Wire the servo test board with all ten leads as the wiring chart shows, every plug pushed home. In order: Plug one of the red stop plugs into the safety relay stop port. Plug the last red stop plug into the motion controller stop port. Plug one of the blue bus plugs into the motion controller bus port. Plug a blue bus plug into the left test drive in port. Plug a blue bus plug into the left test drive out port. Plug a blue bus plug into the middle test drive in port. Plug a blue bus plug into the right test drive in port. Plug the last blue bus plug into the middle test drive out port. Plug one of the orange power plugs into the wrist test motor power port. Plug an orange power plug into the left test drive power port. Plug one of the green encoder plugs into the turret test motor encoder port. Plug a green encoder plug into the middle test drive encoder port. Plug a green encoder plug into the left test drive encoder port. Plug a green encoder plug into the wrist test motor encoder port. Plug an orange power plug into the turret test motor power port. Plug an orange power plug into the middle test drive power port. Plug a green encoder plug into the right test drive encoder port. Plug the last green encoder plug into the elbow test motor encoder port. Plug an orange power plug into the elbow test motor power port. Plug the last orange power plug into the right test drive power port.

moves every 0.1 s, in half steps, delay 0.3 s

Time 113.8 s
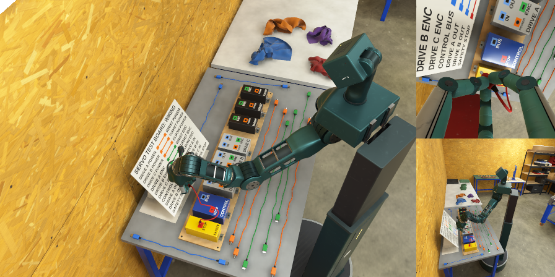C551 R461824451515598512587493450004t500497646i512507651m488507651e520804449

R538580518465492462500i477491485m523491485
R546576512471496470500i477491485m523491485
R549568504477498478500i477491485m523491485
R549556496487498488500i477491485m523491485
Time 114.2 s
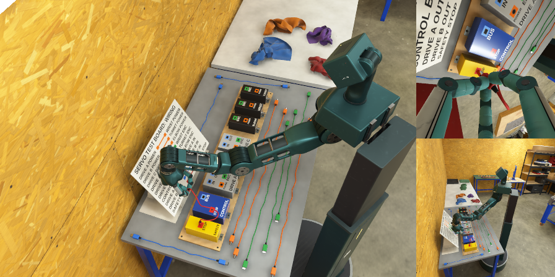C551 R462836452544589492583456466004t500497646i512507651m488507651e514795458

R547544491494500494500i476491485m523491485
R544538486i476491485m524491485
R540534487t500501500i476491485m524491485
R530530490i476491485m524491485
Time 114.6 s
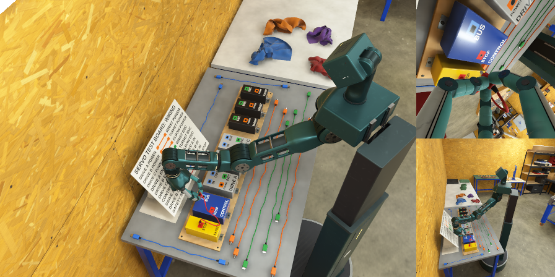C551 R472850453560578480574437477004t500497646i512507651m488507651e516802464

R521524492i476491485m524491485
R514516496i476491484m524491484
R509510497i476491484m524491484
R504506499i476491484m524491484
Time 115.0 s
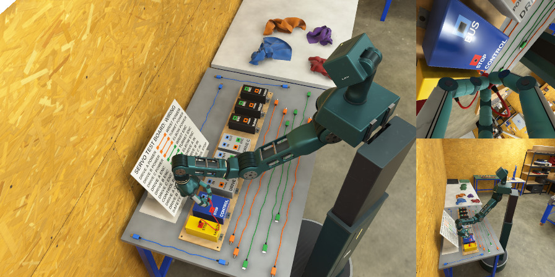C551 R481857450560577479574436477004t500497646i512507651m488507651e524812463

Ri476491484m524491484
Ri476491484m524492484
Ri476491484m524492484
Ri476492484m524492484
